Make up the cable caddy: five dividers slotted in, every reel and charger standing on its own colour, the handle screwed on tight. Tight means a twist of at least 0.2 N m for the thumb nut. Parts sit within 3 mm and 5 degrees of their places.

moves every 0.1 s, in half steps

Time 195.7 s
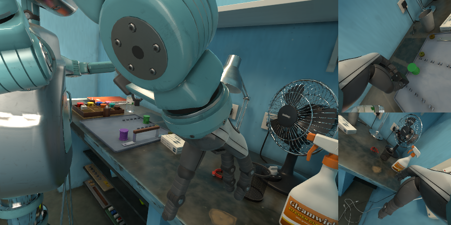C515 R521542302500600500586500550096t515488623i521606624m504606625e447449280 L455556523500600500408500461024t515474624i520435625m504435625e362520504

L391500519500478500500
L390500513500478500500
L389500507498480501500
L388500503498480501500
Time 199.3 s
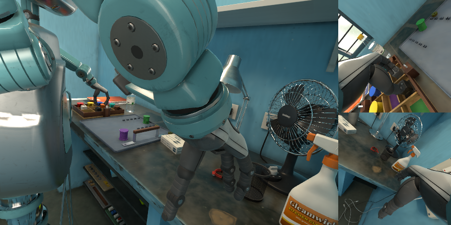C515 R521542301500600500586500550096t515488623i521606624m504606625e447449280 L401570526500600500428500431043t515482624i521424625m504424625e325488484

L599480487499524498500
L606496487500530500500
L607500486500532500500
L607500486500534500500
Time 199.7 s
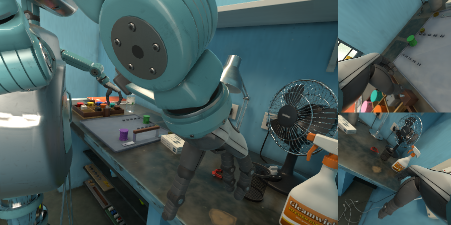C515 R521542302500600500586500550096t515488623i521606624m504606625e447449280 L423567523500600500415500447043t515482624i521424625m504424626e335499495

L606500487500536500500
L606500487500536500500
L606498487501536497500
L606500487501536497500
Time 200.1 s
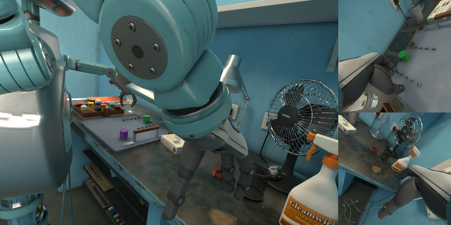C515 R521542302500600500586500550096t515488623i521606624m504606625e447449280 L446567520500600499404500471043t515482624i521424625m504424626e351515502

L606500487502534499500e600550515
L606504487500530500500
L604512488502526499500
L584526487502520499500
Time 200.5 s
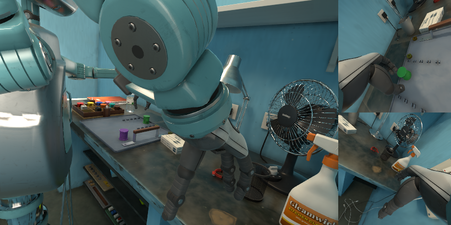C515 R521542302500600500586500550096t515488623i521606624m504606625e447449280 L468569517500600499400500494043t515482624i521424625m504424626e374525504

L555538491502512499500
L527536497
L509520500
hold
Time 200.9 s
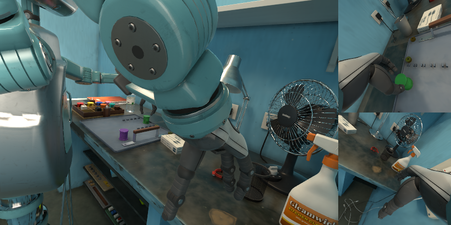C515 R521542302500600500586500550096t515488623i521606624m504606625e447449280 L476575516500600500400500500043t515482624i521424625m504424626e382529503

L500500500500500500500
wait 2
Lt500505500i500494500m500494500
Lt500508500i500491500m500492500
Li500493500
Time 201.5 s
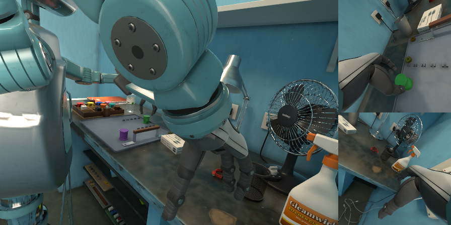C515 R521542302500600500586500550096t515488623i521606624m504606625e447449280 L476575516500600500400500500052t515486624i521419625m504419626e382529503

hold
hold
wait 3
L500510500
L500526500
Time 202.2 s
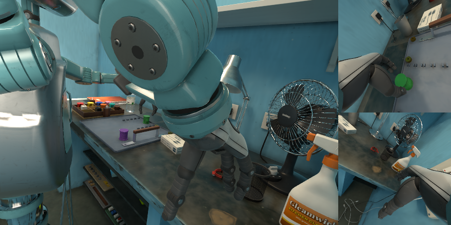C515 R521542302500600500586500550096t515488623i521606624m504606625e447449280 L476575516500600500400500499059t515490624i521416625m504416626e382529503

L499534498
L498530501
L500518500
hold
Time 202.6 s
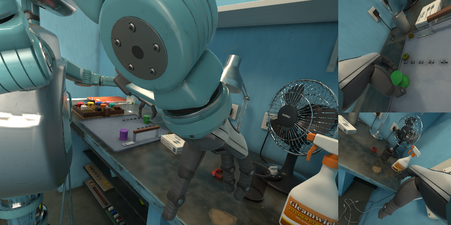C515 R521542302500600500586500550096t515488623i521606624m504606625e447449280 L476581516500600500400500500059t515490624i521416625m504416626e382532502

L500502500
hold
L500500500
Lt500494500i500505500m500505500
hold
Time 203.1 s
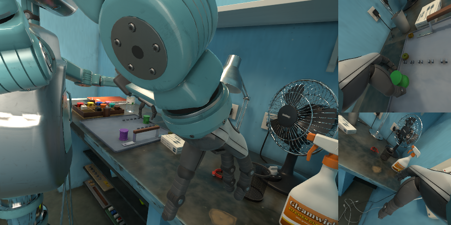C515 R521542302500600500586500550096t515488623i521606624m504606625e447449280 L476582516500600500400500500054t515487624i521419625m504419626e382532502

Li500505500m500506500
Lt500496500i500505500m500506500
Lt500496500i500505500m500506500
Lt500496500i500505500m500506500
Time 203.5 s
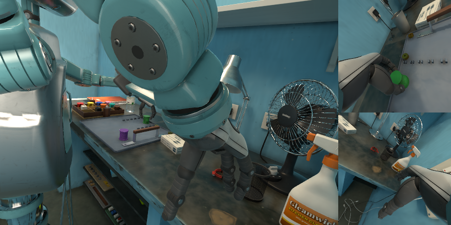C515 R521542302500600500586500550096t515488623i521606624m504606625e447449280 L476582516500600500400500500042t515482624i521425625m504426626e382532502

Lt500496500i500505500m500506500
Lt500496500i500505500m500506500
Lt500496500i500505500m500506500
Lt500501500i500505500m500501499
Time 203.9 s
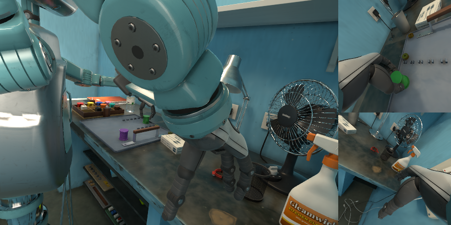C515 R521542302500600500586500550096t515488623i521606624m504606625e447449280 L476582516500600500400500500033t515480625i521431625m504431626e382532502

Li500505500m500500499
Lt500494499i500502499m500503499
Lt501483497i500507498m500507498
Lt501481496i499507498
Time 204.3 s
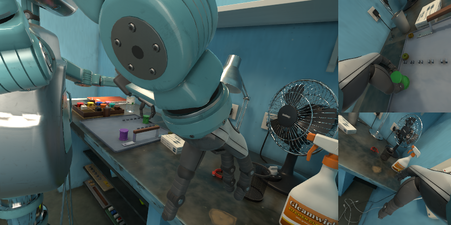C515 R521542302500600500586500550096t515488623i521606624m504606625e447449280 L476582516500600500400500500031t516478624i521433625m504432625e382532502

Lt501481496i499510498m500508498
Lt501481495i499511497m501509497
hold
hold
Lt501482496m500509497
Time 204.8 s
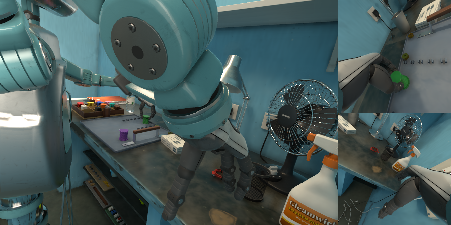C515 R521542302500600500586500550096t515488623i521606624m504606625e447449280 L476582516500600500400500500030t516477624i521433625m504432626e382532502

hold
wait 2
L500484500
L500458500
L490430502
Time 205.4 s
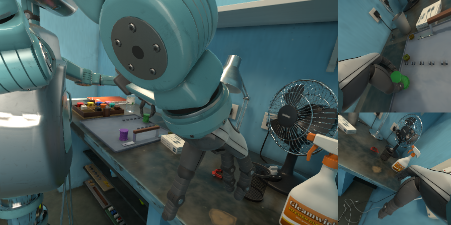C515 R521542302500600500586500550096t515488623i521606624m504606625e447449280 L476578516500600500400500500030t516478624i521433625m504432625e382530503

L475414507
L453416512499500498500
L428438516t501480495i500512497
L408464520500500500500t501478494i500513496m501510496
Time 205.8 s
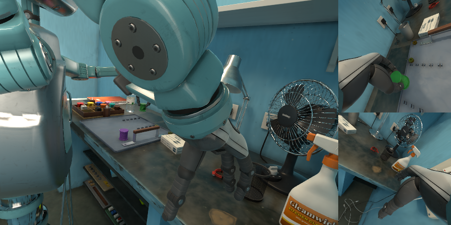C515 R521542302500600500586500550096t515488623i521606624m504606625e447449280 L466562519501600500400501499030t516477624i521433625m504432625e373523505

L398484522t501475493i499515495m501511496
L395496519500500500500t501474492i499516495
L395500515501500497500
L394500507t502476493i500514496
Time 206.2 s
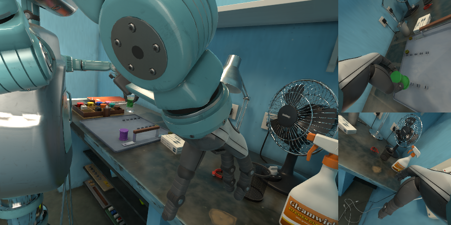C515 R521542302500600500586500550096t515488623i521606624m504606625e447449280 L444560523502600501400502499029t515477624i521434625m504432625e351514503

L393498501t501479495i499512497m500510497
L393500494500500500500t502477494i499514496m500511496e418420457
L393500490t502474492i499516495m500512495
L393500485499500498500t502477494i499514496m501511496
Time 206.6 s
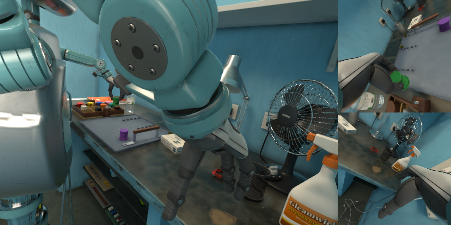C515 R521542302500600500586500550096t515488623i521606624m504606625e447449280 L422559522503600502400503499029t515477624i521433625m504432625e333497493

L395500480t502474493i499515495m501512496
L397500479
L396502477500500500500t502474492
L399516478
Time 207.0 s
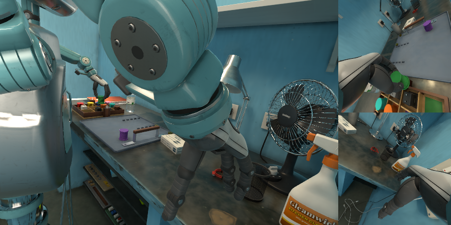C515 R521542302500600500586500550096t515488623i521606624m504606625e447449280 L400559517504600502400504499029t515477624i521434625m504432626e320487479

L409538481500502500500
L430562485500502500500t502477494i499513496m501511496
L457580492t501482496i499510497m500509496
L481578495t501481495i499511497m500510496
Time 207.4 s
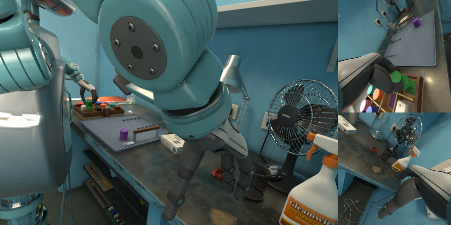C515 R521542302500600500586500550096t515488623i521606624m504606625e447449280 L384571514505600503400505500029t515477624i521433625m504432626e313491472

L495562498t501478494i500513496m500511496
L500538500t502475493i500514496m501511496
L500516500t501477494
Lt501480494i499511496m501510496
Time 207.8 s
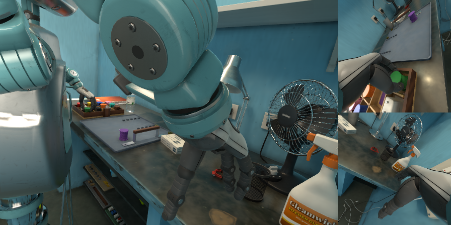C515 R521542302500600500586500550096t515488623i521606624m504606625e447449280 L384581514504600503400504500029t515477624i522434625m504433625e314494475

L500500500t501482496i499510497m501509497
hold
L501498502
L501496502
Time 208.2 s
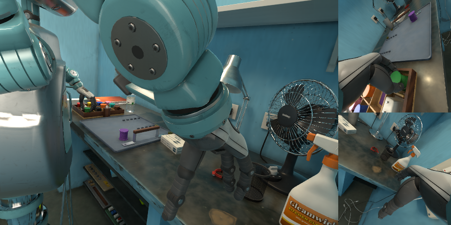C515 R521542302500600500586500550096t515488623i521606624m504606625e447449280 L384580514504600503400504500030t515478624i521434625m504433625e314494475

hold
L498498501499500498500
L498500501
hold
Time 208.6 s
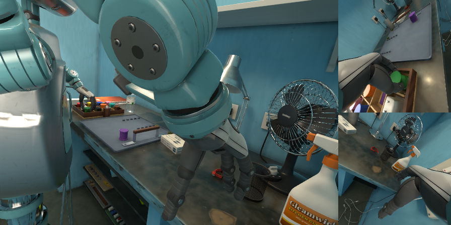C515 R521542302500600500586500550096t515488623i521606624m504606625e447449280 L384580514505600502400505500030t515478624i521434625m504433625e314495474

L500502500
hold
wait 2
Lt501490498i500505499m500505498
Lt500499500i500501500m500501500
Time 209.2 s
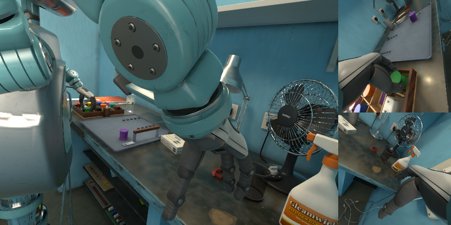C515 R521542302500600500586500550096t515488623i521606624m504606625e447449280 L384580514505600502400505500030t515478624i522434625m504432625e314495474

Lt500501500i500499500m500499500
Lt500501500i500498500m500498500
Lt500501500i500498500m500498500
Lt500502500i500497500m500497500
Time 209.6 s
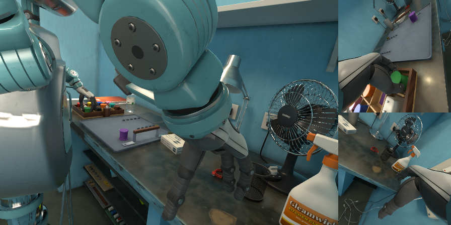C515 R521542302500600500586500550096t515488623i521606624m504606625e447449280 L384580514505600502400505500035t515480625i522431625m504430626e314495474

Lt500508500i500491500m500491500
Lt500512500i500486500m500486500
Lt500508500
hold
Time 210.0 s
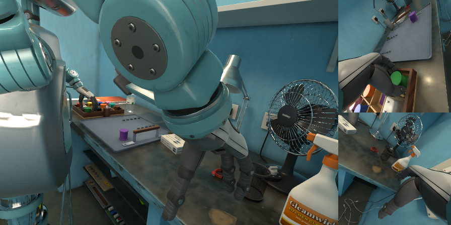C515 R521542302500600500586500550096t515488623i521606624m504606625e447449280 L384580514505600502400505500055t515488625i522418625m504417626e314495475

Lt500504500
Li499499500
Lt501505500
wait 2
Lt502506499
L500486500
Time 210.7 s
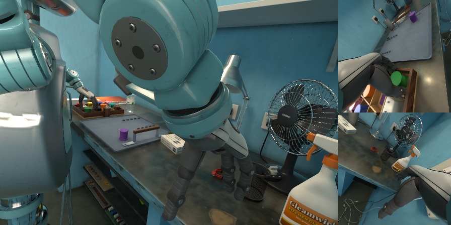C515 R521542302500600500586500550096t515488623i521606624m504606625e447449280 L384580514505600502400505500059t514490624i521416625m504416626e314495475

L504460500t502506500
L525442498500502500500t501502500
L557440495500508500500t499498500
L586458491500514500500t499497500
